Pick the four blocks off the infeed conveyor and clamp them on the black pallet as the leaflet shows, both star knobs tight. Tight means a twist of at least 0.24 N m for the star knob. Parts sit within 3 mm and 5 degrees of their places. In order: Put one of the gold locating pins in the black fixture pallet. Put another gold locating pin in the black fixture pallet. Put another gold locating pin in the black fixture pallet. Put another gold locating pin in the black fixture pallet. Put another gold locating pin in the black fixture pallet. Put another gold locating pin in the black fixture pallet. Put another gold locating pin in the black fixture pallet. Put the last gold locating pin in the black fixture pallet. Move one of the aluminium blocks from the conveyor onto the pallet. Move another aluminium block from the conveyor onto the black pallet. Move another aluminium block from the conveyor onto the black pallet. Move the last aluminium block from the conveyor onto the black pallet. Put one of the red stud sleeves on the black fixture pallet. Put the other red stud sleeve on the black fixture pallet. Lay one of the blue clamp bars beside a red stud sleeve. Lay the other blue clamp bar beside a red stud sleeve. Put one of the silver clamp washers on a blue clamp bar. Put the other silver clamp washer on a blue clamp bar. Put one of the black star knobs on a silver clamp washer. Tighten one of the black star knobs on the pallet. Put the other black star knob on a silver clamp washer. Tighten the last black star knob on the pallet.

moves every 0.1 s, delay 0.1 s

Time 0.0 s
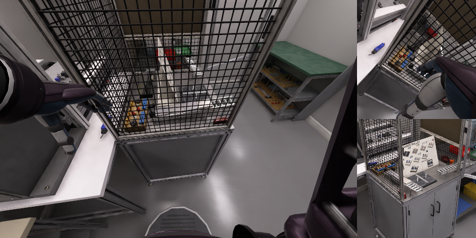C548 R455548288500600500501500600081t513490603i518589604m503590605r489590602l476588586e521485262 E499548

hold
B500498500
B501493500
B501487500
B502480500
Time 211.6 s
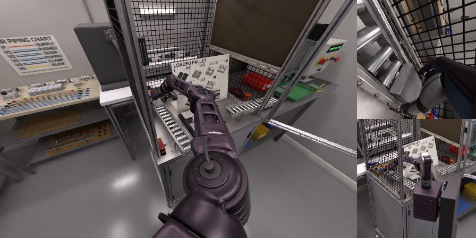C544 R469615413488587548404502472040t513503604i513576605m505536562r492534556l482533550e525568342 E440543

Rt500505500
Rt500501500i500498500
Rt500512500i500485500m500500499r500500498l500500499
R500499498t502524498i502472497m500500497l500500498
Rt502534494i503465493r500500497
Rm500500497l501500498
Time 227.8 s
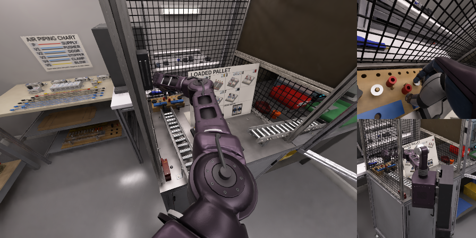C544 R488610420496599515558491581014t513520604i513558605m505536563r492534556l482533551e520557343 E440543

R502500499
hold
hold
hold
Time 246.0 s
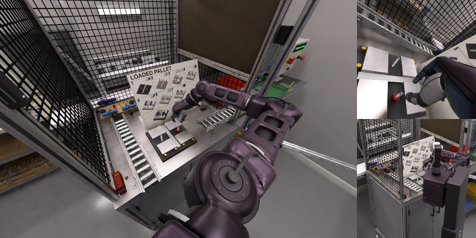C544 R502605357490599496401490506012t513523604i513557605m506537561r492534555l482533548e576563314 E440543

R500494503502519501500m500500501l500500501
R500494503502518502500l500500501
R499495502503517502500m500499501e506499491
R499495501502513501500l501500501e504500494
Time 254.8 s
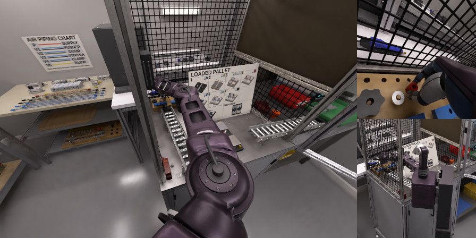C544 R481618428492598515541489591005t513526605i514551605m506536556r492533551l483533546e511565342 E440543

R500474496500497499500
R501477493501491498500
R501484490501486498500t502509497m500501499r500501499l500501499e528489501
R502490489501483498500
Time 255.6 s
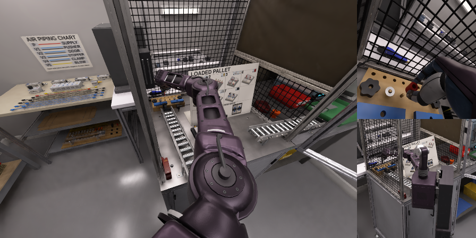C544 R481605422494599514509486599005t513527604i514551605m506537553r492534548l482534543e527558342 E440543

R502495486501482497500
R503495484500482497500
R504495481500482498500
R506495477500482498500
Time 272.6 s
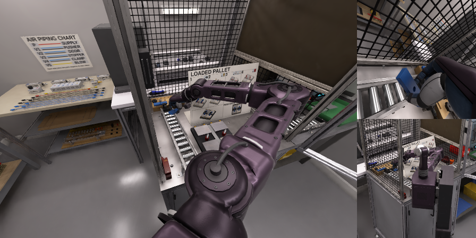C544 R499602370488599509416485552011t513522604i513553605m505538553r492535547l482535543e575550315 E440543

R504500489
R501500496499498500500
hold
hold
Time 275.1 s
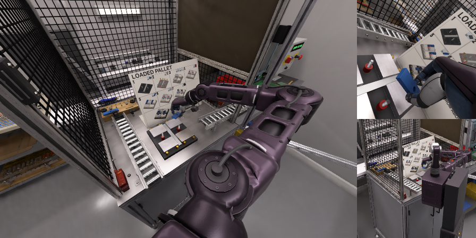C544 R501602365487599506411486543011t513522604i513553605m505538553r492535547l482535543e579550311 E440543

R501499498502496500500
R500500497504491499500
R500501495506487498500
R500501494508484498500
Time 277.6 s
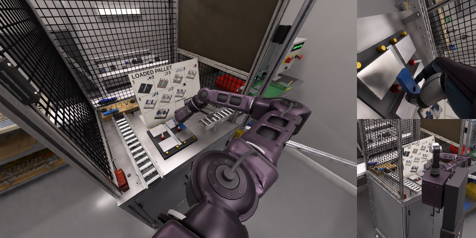C544 R504612358477591536416500446011t513522604i513553605m505538553r492535547l482535543e578560311 E440543

R499502499
hold
hold
hold
hold
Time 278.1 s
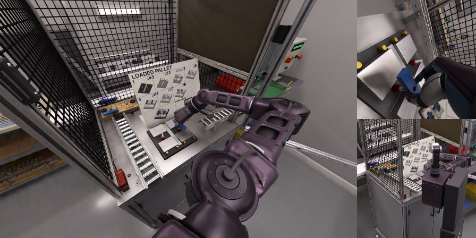C544 R504613358477591536416500446010t513523604i513554605m505538553r491536547l482535543e578561311 E440543

R499499500
R499500500t500514496
hold
R499501499
R499502499
R499502499
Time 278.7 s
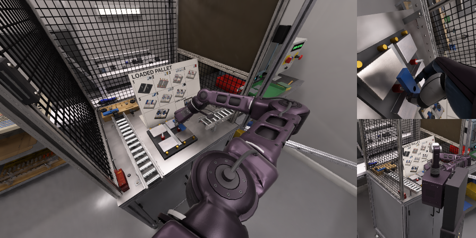C544 R504613358477591536416500446010t512523604i513554605m505538553r491536547l482535543e578561312 E440543

R499503499
R499504499
R499504500
R499504500
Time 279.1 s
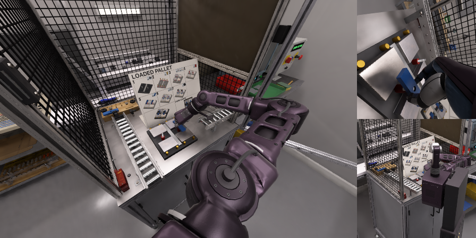C544 R504615358477591536416500446010t512523604i513554605m505538553r491536547l482535543e578561312 E440543

R499504499
R499504499
R499504499
R499504499
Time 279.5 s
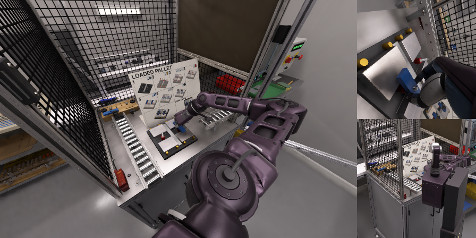C544 R504617358477591536416500446010t512523604i513554605m505538553r491536547l482535543e577561312 E440543

R499504499
R499503499
hold
hold
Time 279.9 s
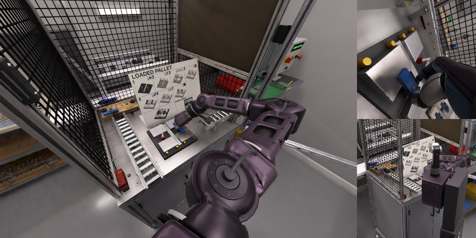C544 R504619358477591536416500446010t512523604i513554605m505538553r491536547l482535543e577561313 E440543

R499500499t501511497i502490497
Rt500504499i500496499
R499499499t500499500i500501500
Rt500497500i500503500
Rt500496500i500505500
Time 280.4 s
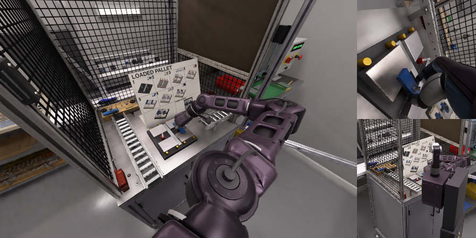C544 R504619358477591536416500446012t512521604i513555605m505538553r491536547l482535543e577561313 E440543

hold
Ri500503500m500499502r500500501l500500501
Ri500502500m500500505r500500503l500500503
Rm500499506r500499504l500499503
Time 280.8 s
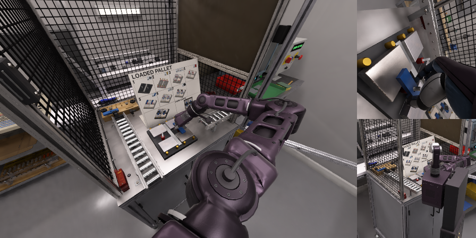C544 R504619358477591536416500446018t512518604i513560605m505537554r491536547l482535543e577561313 E440543

Rm500500505r500498506l501497503
Rm500500504l501498503
R499499499m500500502
R499496499m500500502r500500502l500500502
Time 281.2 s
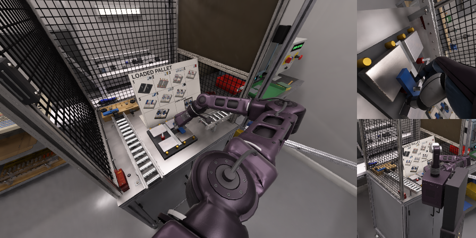C544 R504619358477591536416500446019t512517604i513561605m505537561r491534554l482533548e577561313 E440543

R498485499500501500500e502503497
R496474498498503500500l500500501e502501497
R491473498495508501500t501500500e500494501
R486479499492513501500e498491504
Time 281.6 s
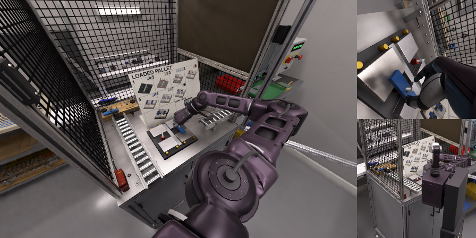C544 R503613358478591535415500447019t512517604i513561605m505536562r491534555l482533549e578562311 E440543

R484487500491515501500e495496506
R484492501491516501500
R485495500491516501500
R485495500490516502500
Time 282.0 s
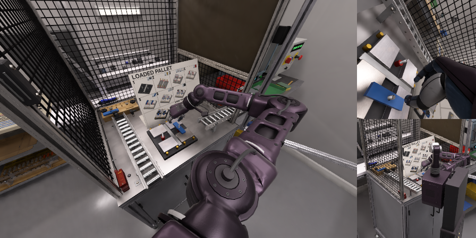C544 R498607358483595528406492468019t513517604i513561605m505536562r491534555l482533550e576559314 E440543

R484494500490516502500
R485495500491516501500
R485494500491516501500
R485494500491516501500
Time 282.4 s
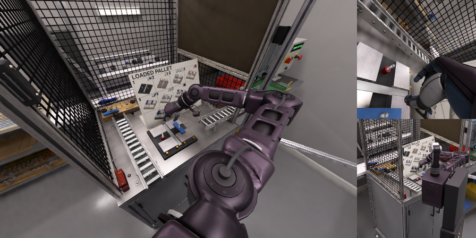C544 R492605358486598517401487493019t513517604i513561605m505536562r491534555l482533550e574557317 E440543

R485495500491516501500
R486495500492515502500
R489496499494512502500
R492497499495508501500
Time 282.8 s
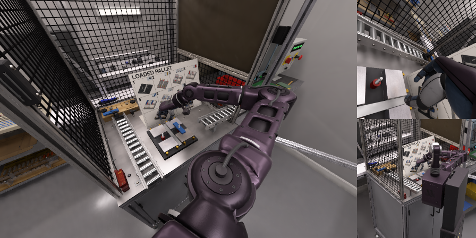C544 R485603358486599506403485520019t513517604i513561605m505536562r491534555l482533550e571554320 E440543

R495498500497504500500
hold
R499500499
hold
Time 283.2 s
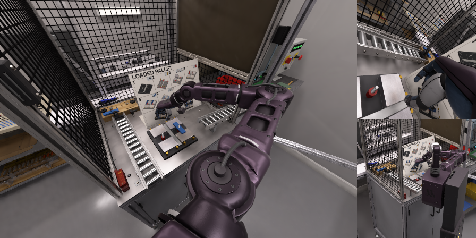C544 R484602358486599503404486526019t513517604i513561605m505536562r491534555l482533550e570554321 E440543

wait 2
B504503503
B513510510
B525519520
B534526527
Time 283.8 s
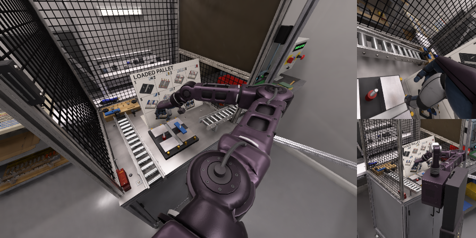C544 R483602358486599503405485526019t513517604i513561605m505536562r491534555l482533550e568554321 E440543

B537528529
B534524526
B524517519
B510507508
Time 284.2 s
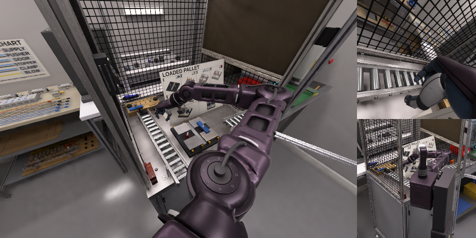C544 R484602358487599504404486526019t513517604i513561605m505536562r491534555l482533550e572554321 E440543

hold
hold
hold
hold
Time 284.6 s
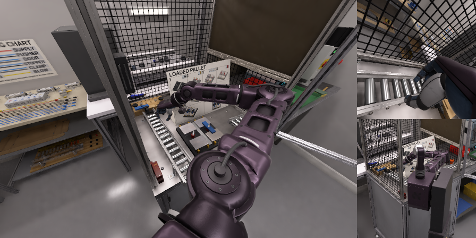C544 R484602359486599504404485526019t513517604i513561605m505536562r491534555l482533550e569554321 E440543

hold
hold
hold
R492500509500501500500
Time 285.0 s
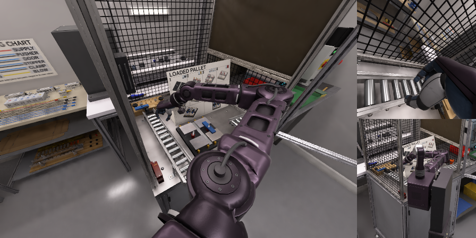C544 R484602358486599504404486526019t513517604i513561605m505536562r491534555l482533550e570554321 E440543

R483500520500502500500
R476500529500507500500
R474500532501512500500
R475499530501515500500
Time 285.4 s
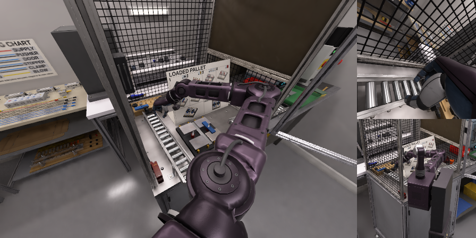C544 R478602366486599504406486530019t513517604i513561605m505536562r491534555l482533550e564555327 E440543

R478499526501517500500
R478499525501518500500
R479499526501517500500
R478500528501517500500
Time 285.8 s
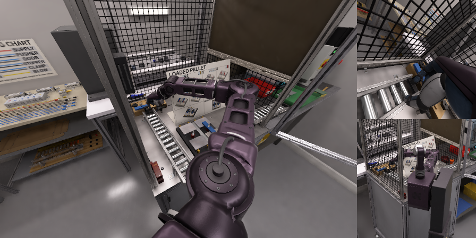C544 R468602379488599507416486552019t513517604i513561605m505536562r491534555l482533550e552557334 E440543

R478500531501518500500
R477500533501518500500
R477500535501518500500
R477502533499518500500e457502509
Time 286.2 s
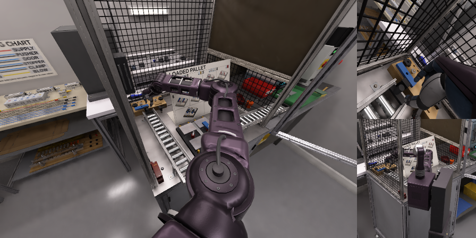C544 R460603393490599510431486572019t513517604i513561605m505536562r491534555l482533550e539559339 E440543

R478504528497517500500
R480506515495514500500
R484509502492511500500
R489508495492508500500
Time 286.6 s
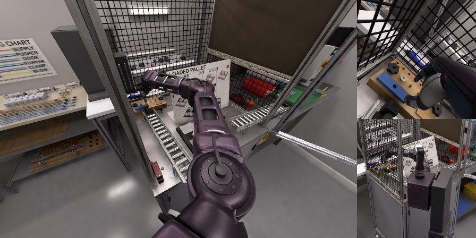C544 R451605405492600506450491586019t513517604i513561605m505536562r491534555l482533550e521560342 E440543

R494506493494505500500
R498503495497502500500
R500501497499501500500
hold
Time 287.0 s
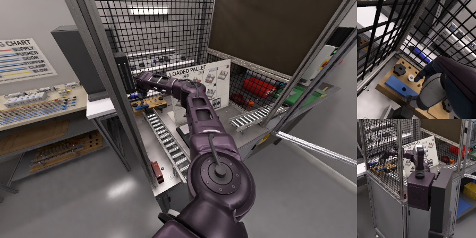C544 R447608403492600497458500591019t513517604i513561605m505536562r491534555l482533550e516561343 E440543

R500499498
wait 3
R501498498
hold
R501499499
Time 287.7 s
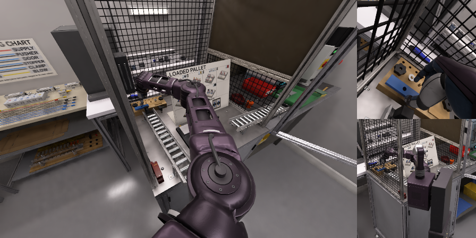C544 R447608403492600497458500591019t513517604i513561605m505536562r491534555l482533550e516561343 E440543

hold
hold
R497507501499500500500
R495515503498500499500
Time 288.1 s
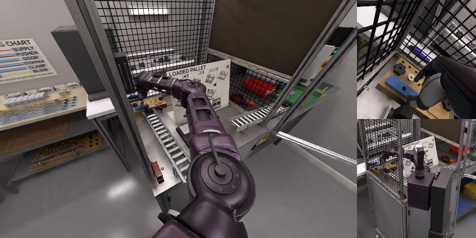C544 R448608403492600496458500591019t513517604i513561605m505536562r491534555l482533550e515562343 E440543

R494517503498500499500
R495515502498500499500
R498513500
R500510499
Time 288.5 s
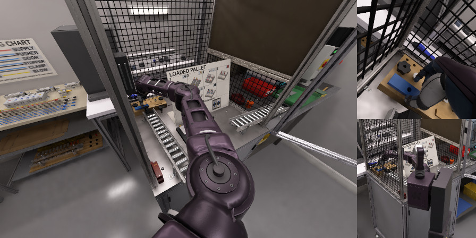C544 R446615404494600493458504591019t513517604i513561605m505536562r491534555l482533550e510564342 E440543

R501506499
hold
R500499498
hold
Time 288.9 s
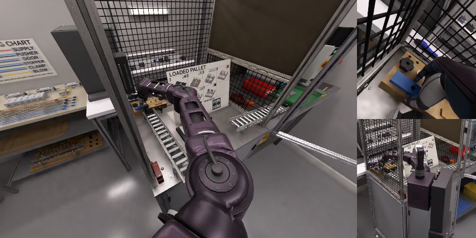C544 R445618405494600493458504591019t513517604i513561605m505536562r491534555l482533550e509565342 E440543

Rt500504500i500495500
hold
Rt500504500i500495500
Rt500503500i500495500
Rt500498500i500495500
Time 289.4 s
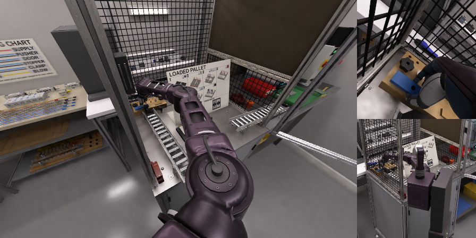C544 R445618405494600493458504591014t513520604i513557605m505536562r491534555l482533550e509565342 E440543

Rt500499500i500498500
Rt500506499i501494498
Rt501512497i502489496m500500498r500500498l501501498
Rt501516496i502486495m500500497
Rt501514496r500500498
Rt501514497m500500497r500500498l500500498
Rr500500498
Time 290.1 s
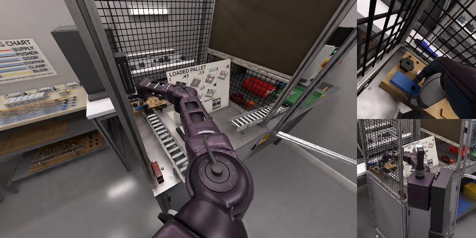C544 R445618405494600493458504591011t513521604i513553605m505537559r491534553l482534547e509565342 E440543

Rm500500497r500500498l500500498
R500497498
R500487498t501514496m500500497r500500498l500501498
R502475499502499500500
R508471502507497500500
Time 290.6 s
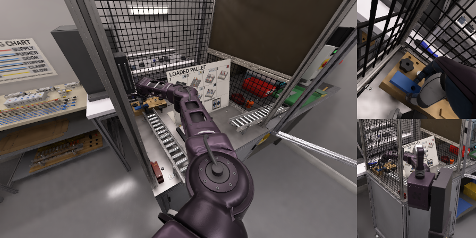C544 R445615404494600493458504591011t513522604i513553605m505537555r491534550l482534545e510563342 E440543

R514472505512494501500m500501498r500501498l500501498
R519477499513491501500
R521482488510488501500
R523489474506485501500
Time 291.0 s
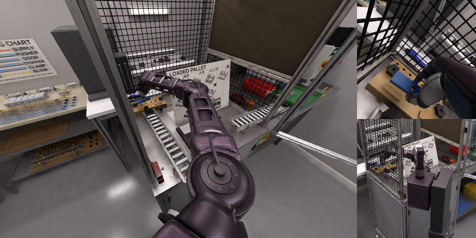C544 R452604405493599509449489585011t513522604i513553605m505538553r491535548l481535543e525561342 E440543

R524495463502483501500r500501499
R524498459500482500500
R524498459499482500500
R524498461499482500500
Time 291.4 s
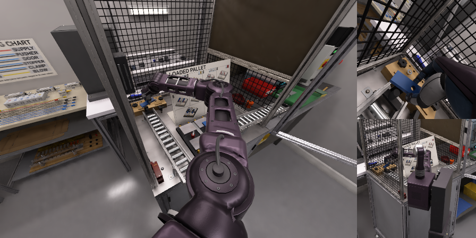C544 R461602391490599511429485569011t513522604i513553605m505538553r492536547l481535543e544558338 E440543

R524499463499482500500
R524500465499482500500
R524500466499482499500
R523499468499482499500e527497484
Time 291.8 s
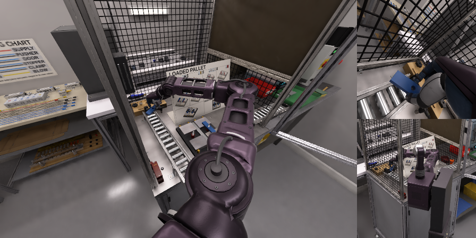C544 R471602375488599508414485548011t513522604i513553605m505538553r492536547l481535543e558555330 E440543

R521499470499483500500e523499485
R517500476498487500500
R511500483499491500500
R505500490499495500500
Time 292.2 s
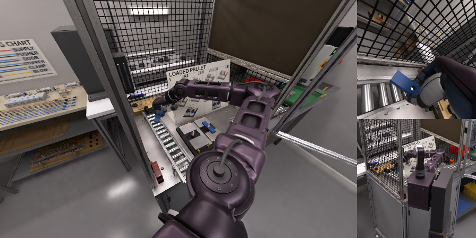C544 R479602364486599505406485530011t513522604i513553605m505538553r492536547l481535543e565555325 E440543

hold
hold
hold
hold
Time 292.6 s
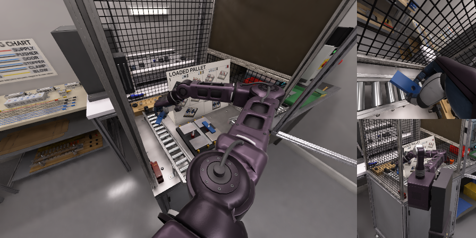C544 R480602362486599504404486526011t513522604i513553605m505538553r492536547l481535543e567554324 E440543

hold
R499500499
hold
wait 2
B496499499
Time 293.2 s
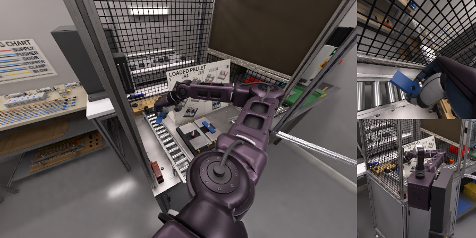C544 R480602362486599504404486526011t513522604i513553605m505538553r492536547l481535543e567555324 E440543

B484496496
R501499499 B469492492
B457488489
B451487487
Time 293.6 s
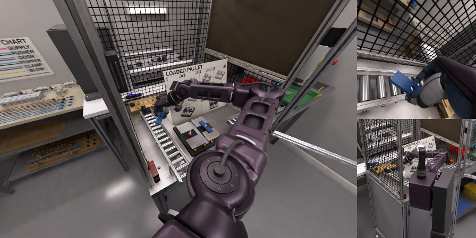C544 R481603362487599503404486526011t513522604i513553605m505538553r492536547l481535543e569554323 E440543

B451487487
B459489489
B471492492
B487497496
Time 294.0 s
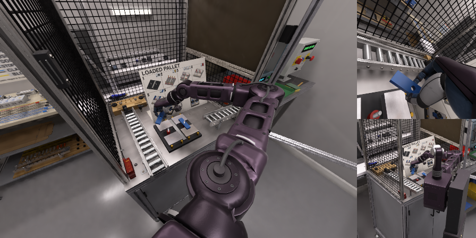C544 R480602362486599504405485526011t513522604i513553605m505538553r492536547l481535543e565555325 E440543

R495500500500500499500
hold
R498500499
hold
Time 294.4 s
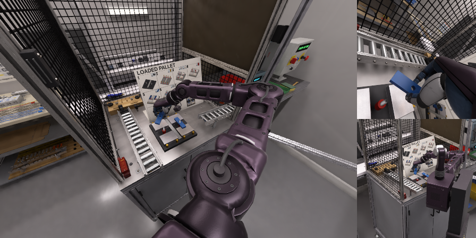C544 R480602362487599504404486526011t513522604i513553605m505538553r492536547l481535543e567554324 E440543

hold
hold
hold
R499500498500495499500
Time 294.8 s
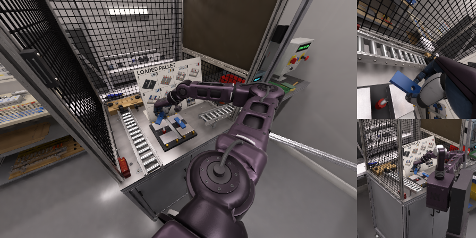C544 R480602362486599504404486526011t513522604i513553605m505538553r492536547l481535543e566555324 E440543

R500500496499490497500
R501500495499486496500
R501501495499483496500
R501501495499482496500
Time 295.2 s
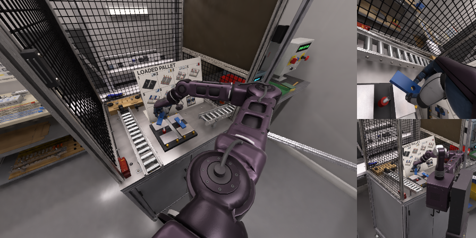C544 R481603361490600500401490510011t513522604i513553605m505538553r492536547l481535543e564555326 E440543

R501501495499481495500
R501501495498481495500
R501501494498482495500
R501501494499482495500
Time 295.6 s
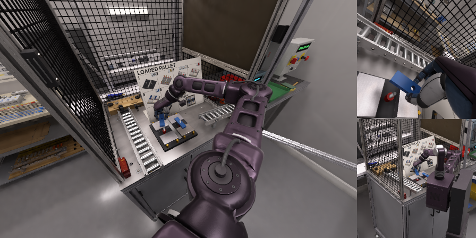C544 R482604359497600496402497482011t513522604i513553605m505538553r492536547l481535543e559556330 E440543

R502502494499482495500
R502506494499482495500
R501510495499484496500
R500516496499490497500
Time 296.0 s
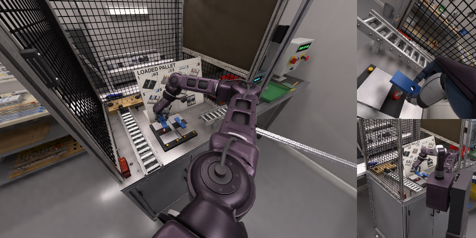C544 R483605357505600495409502459011t513522604i513553605m505538553r492536547l481535543e555557333 E440543

R500519498500495498500
R500513499500498499500
R500504499
hold
